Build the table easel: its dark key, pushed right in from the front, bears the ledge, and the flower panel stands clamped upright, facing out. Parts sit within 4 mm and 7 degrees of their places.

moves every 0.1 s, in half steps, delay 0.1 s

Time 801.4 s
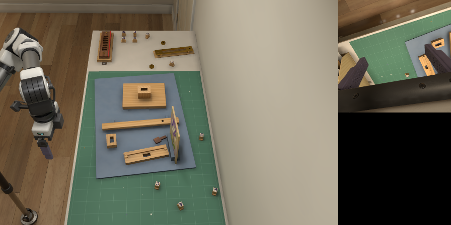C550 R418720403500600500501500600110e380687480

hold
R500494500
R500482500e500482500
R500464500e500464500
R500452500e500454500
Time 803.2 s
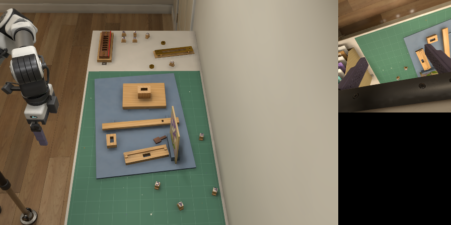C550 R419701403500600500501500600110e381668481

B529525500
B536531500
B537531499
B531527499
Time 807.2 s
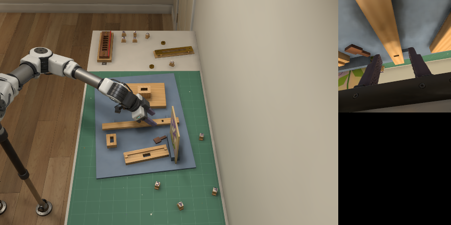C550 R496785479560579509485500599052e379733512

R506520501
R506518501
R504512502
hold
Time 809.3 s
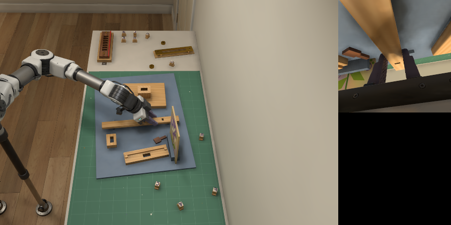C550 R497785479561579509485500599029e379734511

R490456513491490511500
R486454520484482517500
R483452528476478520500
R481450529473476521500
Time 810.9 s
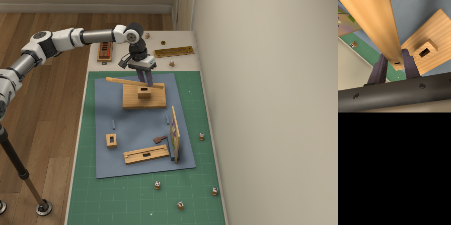C550 R486748499519595476416528546029e387712513

R491478516477468522500
R490478513478468521500
R488480512478470521500
R489484510478470521500
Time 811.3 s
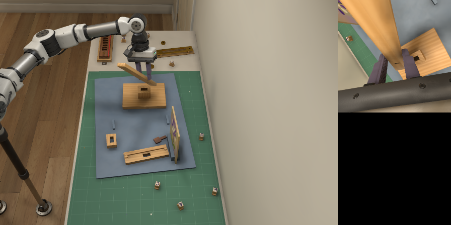C550 R484743502511593464404520520029e391710512

R490488508478470519500
R490492507480472515500
R493510510484478510500
R496526509491488505500
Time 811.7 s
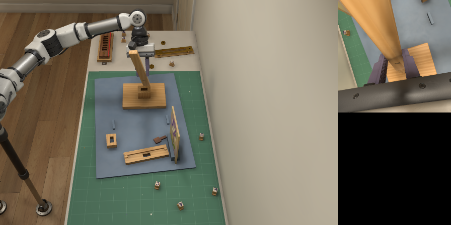C550 R482742504509588453401510499029e391711512

R498524505497494503500
R499510502
hold
hold
R499508502
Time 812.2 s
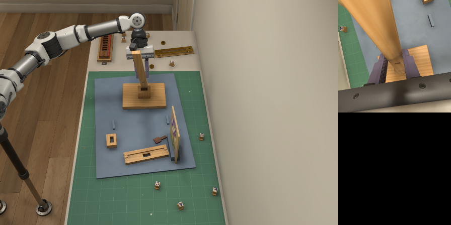C550 R482745505510587452400509496029e391713512

R498516504
R498522504
R500520504
R498514499
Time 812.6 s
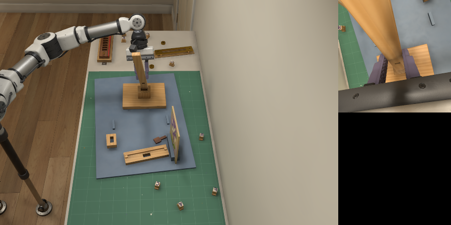C550 R482749505510587452400509496029e390715512

R495506496
R494504495
R495504498497500501500
R499502502492500503500
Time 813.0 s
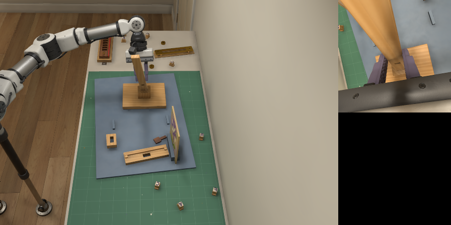C550 R481750505510587452400509496029e389716512

R502500505487500505500
R504500511483498508500
R506500511483498508500
R506502511483498508500
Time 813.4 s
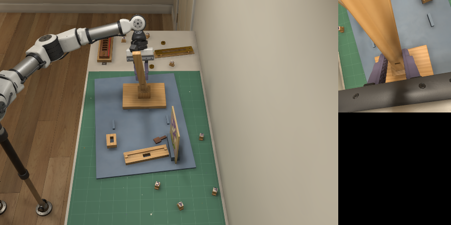C550 R482750507508583445400506495029e394716511

R506504511486498507500
R506504511487498505500
R506502511489498506500
hold
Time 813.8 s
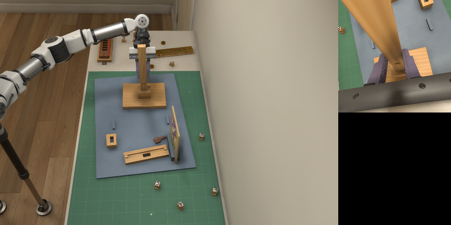C550 R483751509505579438400501493029e398716509

R501500503497500501500
hold
hold
R501510503498500499500
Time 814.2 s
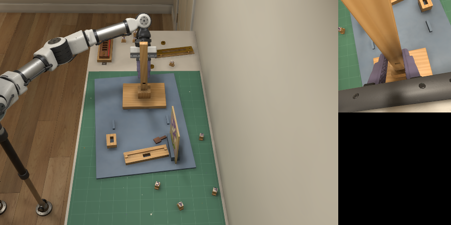C550 R483751510504576436400500493029e401716507

R501524507
R500534509497500501500
R500538509
R499532506
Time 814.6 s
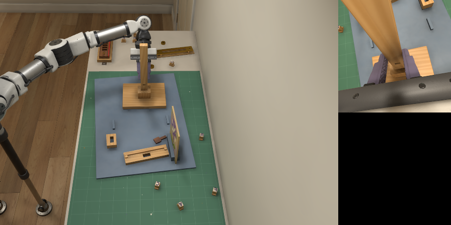C550 R483756512504575435400499493029e402718506

R500522504
R499510502
R500508500500500500521
hold
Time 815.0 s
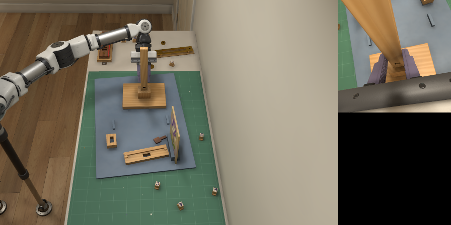C550 R483759512504576435400500493029e403719506

hold
hold
hold
R499498502
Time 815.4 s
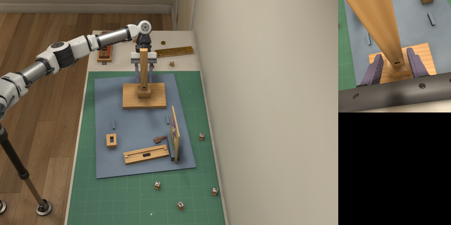C550 R483760512504575434400499493050e403720506

hold
hold
hold
R498482514
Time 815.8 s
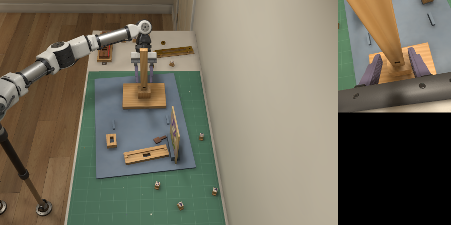C550 R483760513504575434400499493050e403719506

R493466530503500499490
R475462535512498497500
R453470531522496495500
R434476519533496495500
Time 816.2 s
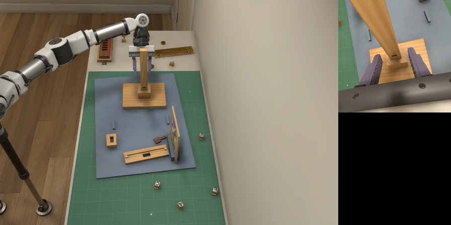C550 R480754518506579439400501492045e401716507

R428484498538500493500
R434494472540508494500
R443502450538514493500
R459508435536520492500
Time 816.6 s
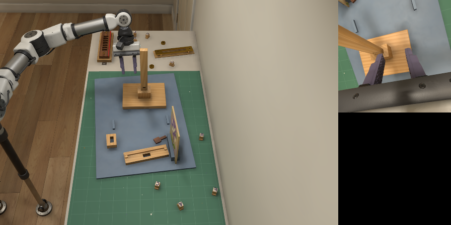C550 R464752514509594466400509497040e373714516

R472512426535524491500
R484516423533528491500
R493518422529530489500
R506520424526532490500
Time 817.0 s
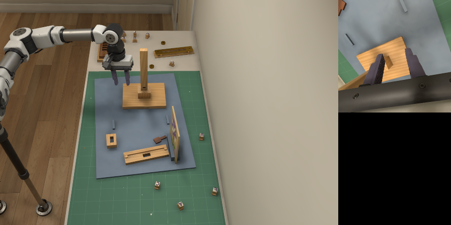C550 R460755499512599488403514519040e366713517

R515522423526534490500
R524524427526536490500
R531526431524538491500
R543528434521538492500
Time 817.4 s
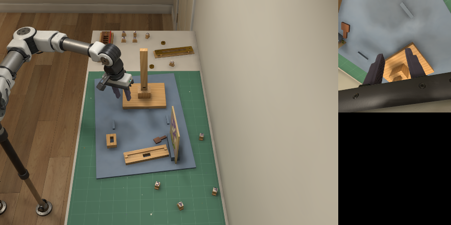C550 R465760483518598503412514546040e372712516

R551530435521538492500e570504486
R561532438521538492500
R569536439520538494500
R578538443518536495500
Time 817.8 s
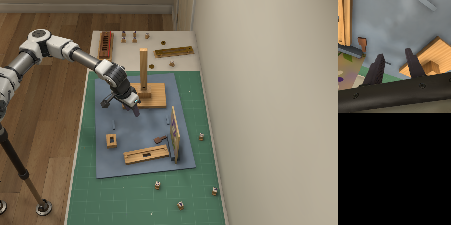C550 R475766472524596511427510567040e383712514

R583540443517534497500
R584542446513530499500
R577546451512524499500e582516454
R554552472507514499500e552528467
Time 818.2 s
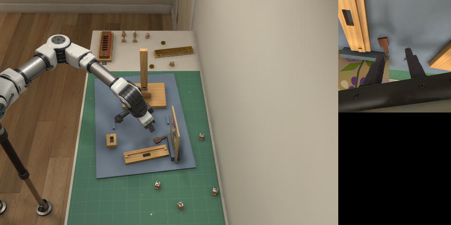C550 R493775460528595516445502584040e403712507

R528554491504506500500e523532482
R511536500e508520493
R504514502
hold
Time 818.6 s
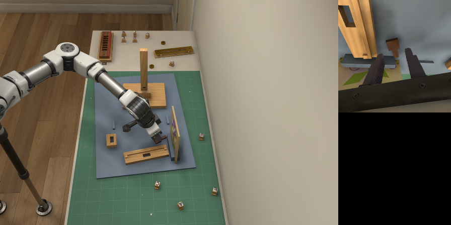C550 R498783458529594518449500586040e410717502

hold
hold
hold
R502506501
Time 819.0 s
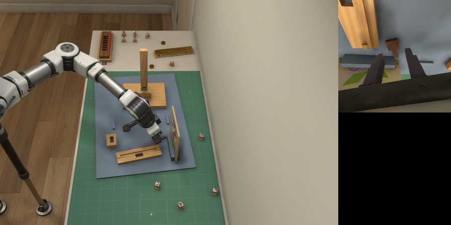C550 R498784458529594518449500586040e410717502

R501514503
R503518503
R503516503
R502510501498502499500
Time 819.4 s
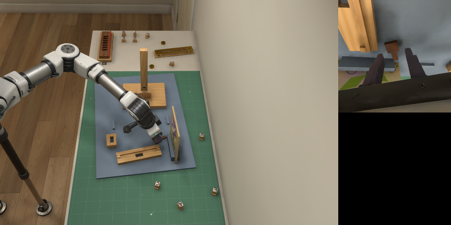C550 R499787459529594518449500586040e410719501

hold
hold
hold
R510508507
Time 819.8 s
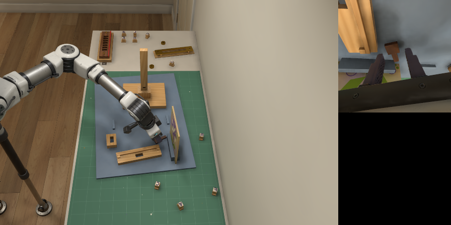C550 R499787459529594517450501586040e410719502

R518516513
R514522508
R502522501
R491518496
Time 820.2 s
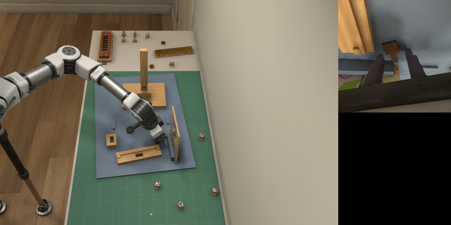C550 R501791460529594517449501586040e411721501

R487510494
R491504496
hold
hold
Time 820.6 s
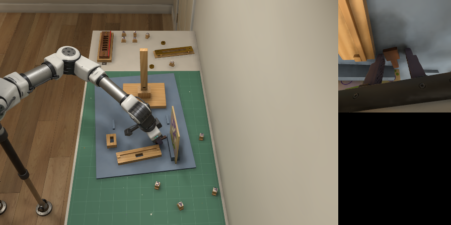C550 R500792459530594517450501586040e410722501

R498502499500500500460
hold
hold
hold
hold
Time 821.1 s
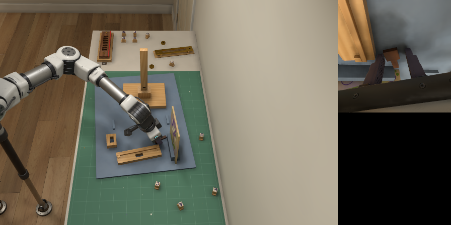C550 R499792459530594517450500586035e410722501

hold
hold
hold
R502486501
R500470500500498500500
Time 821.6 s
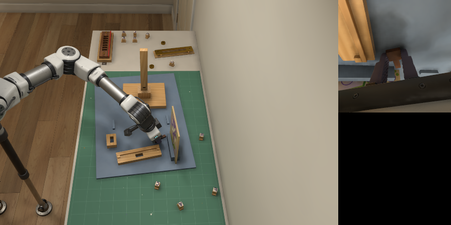C550 R499792459530594517450500586025e410721501

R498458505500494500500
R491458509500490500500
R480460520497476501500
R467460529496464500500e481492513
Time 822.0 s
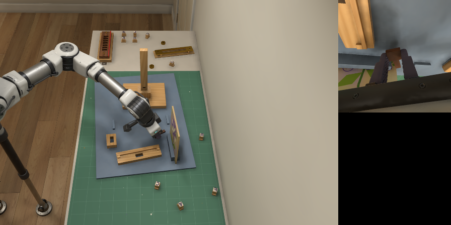C550 R497783461528594519442501581025e409717503

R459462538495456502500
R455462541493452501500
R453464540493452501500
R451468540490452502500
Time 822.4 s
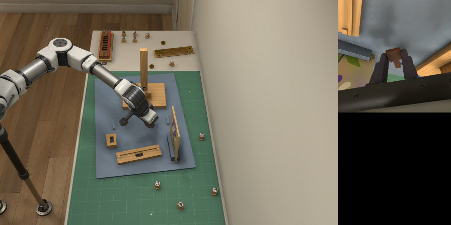C550 R488775469521595523418504558025e402715507

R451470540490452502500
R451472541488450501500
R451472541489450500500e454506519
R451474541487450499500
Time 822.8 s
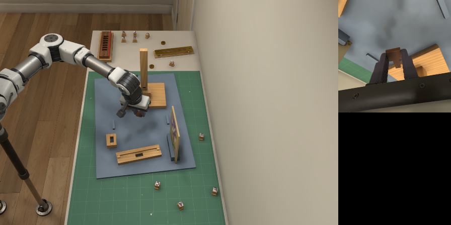C550 R478769478512597521403507525025e393714511

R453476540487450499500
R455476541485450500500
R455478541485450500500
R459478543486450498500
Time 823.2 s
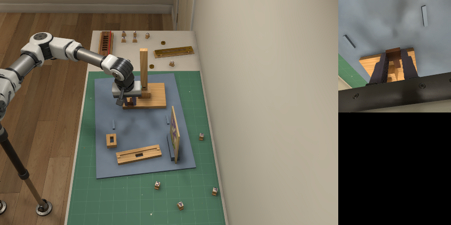C550 R468763486507599514401509487025e382716514

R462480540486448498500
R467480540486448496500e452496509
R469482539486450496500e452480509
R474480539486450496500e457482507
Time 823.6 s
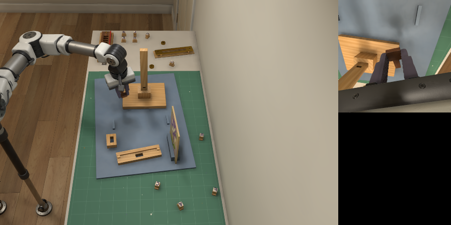C550 R460759495506600506413508451025e372714516

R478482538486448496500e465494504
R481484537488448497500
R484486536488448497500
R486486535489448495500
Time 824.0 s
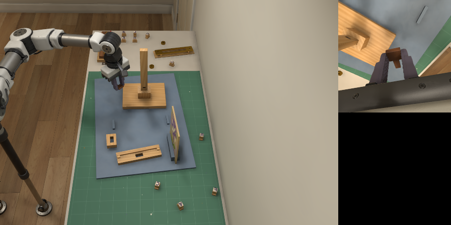C550 R456756503507600499438504422025e365714517

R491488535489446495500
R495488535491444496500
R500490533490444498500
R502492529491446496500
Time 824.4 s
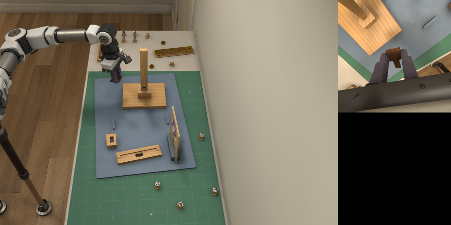C550 R455753510511599496474499403025e361714517

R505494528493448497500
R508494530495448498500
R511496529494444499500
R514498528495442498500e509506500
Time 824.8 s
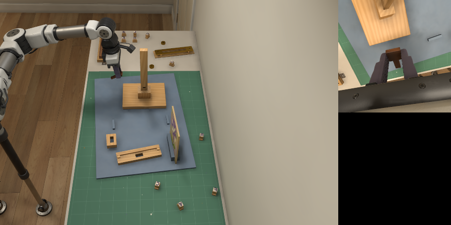C550 R456752516515599496513494401025e360714517

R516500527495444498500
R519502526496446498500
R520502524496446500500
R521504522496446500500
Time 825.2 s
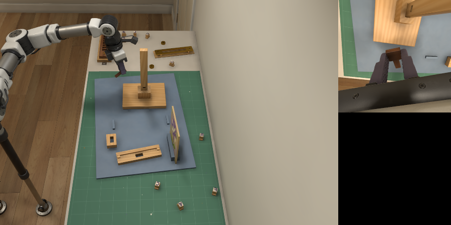C550 R460752521517599498547491412025e362715517

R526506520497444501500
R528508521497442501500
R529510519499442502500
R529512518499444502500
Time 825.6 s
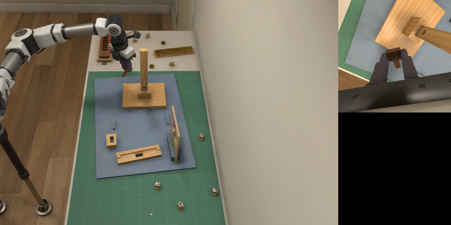C550 R466754526515599503581489443025e369714517

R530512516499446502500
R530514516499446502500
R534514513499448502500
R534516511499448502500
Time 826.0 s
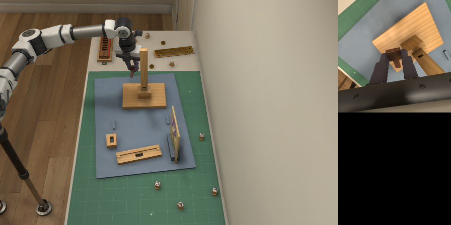C550 R472757529511599507597490479025e377713516

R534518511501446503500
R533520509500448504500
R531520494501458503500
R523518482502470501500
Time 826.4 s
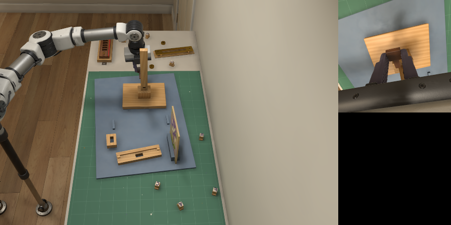C550 R478760531506599510599493512025e385713514

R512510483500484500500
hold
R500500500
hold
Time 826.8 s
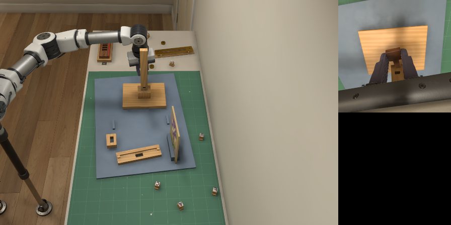C550 R481762528505599511597493522025e389714512

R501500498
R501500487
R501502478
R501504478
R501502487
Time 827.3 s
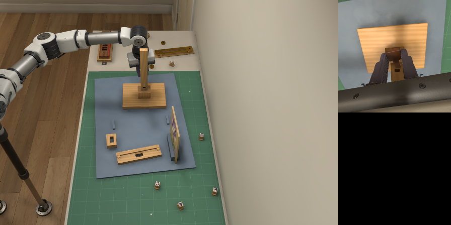C550 R481762525505599511597493521025e389714512

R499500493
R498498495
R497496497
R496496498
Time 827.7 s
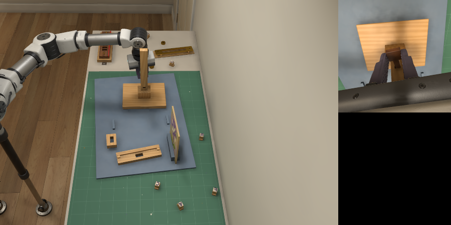C550 R481762524505599511597493522025e389714513

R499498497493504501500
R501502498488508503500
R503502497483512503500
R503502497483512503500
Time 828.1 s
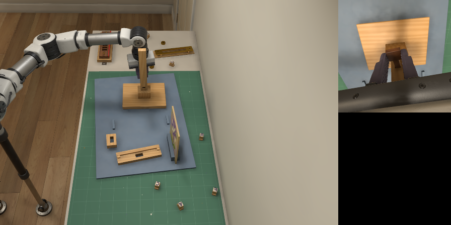C550 R481763524504600505598495518025e390715512

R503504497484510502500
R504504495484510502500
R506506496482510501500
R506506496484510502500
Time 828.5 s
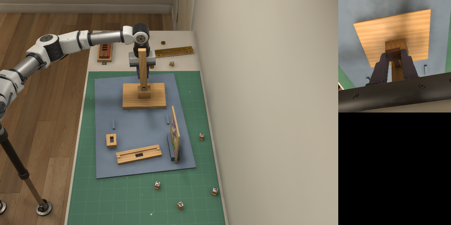C550 R482764524502600494599499511025e393716511

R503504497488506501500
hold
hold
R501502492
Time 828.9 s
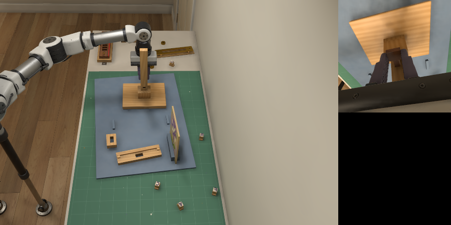C550 R482765523501599487600500507025e395717510

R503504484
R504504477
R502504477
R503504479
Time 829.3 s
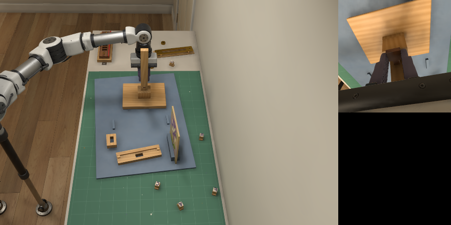C550 R483765520501599487600500507025e394718510

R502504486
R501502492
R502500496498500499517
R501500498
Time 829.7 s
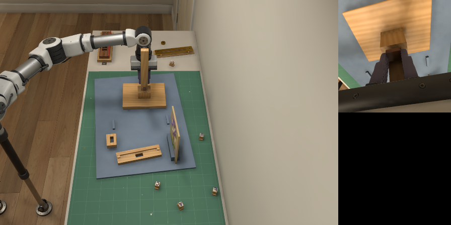C550 R483766518501599487600500507025e394718510

hold
hold
hold
hold
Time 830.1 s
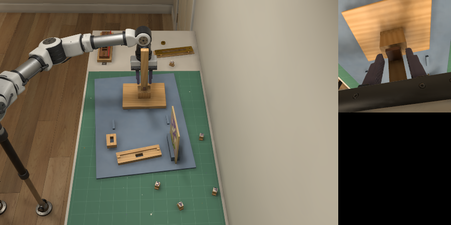C550 R483766518501599486600500507042e394718510

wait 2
R491476505504500500532e489494504
R478452514508500497500e477484512
R451440526517500492500
R423446529525502489500
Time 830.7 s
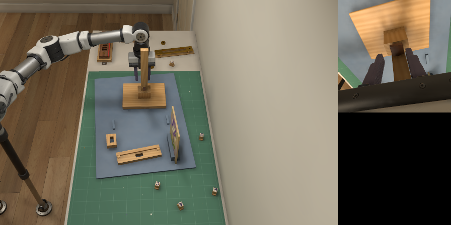C550 R480760519503599490600498507043e392717511

R416462506532510488500
R424484474534518487500
R446510440532524488500
R466528419529530493500
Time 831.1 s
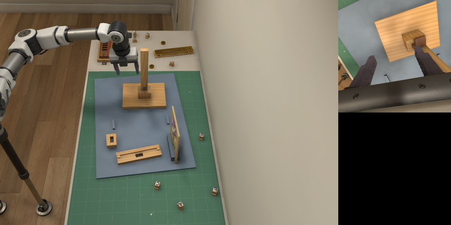C550 R464753518513598512599488497074e371714517

R486538404526536496500
R497542400522538499500
R504542399520538500500e526516496
R509540399520540500500
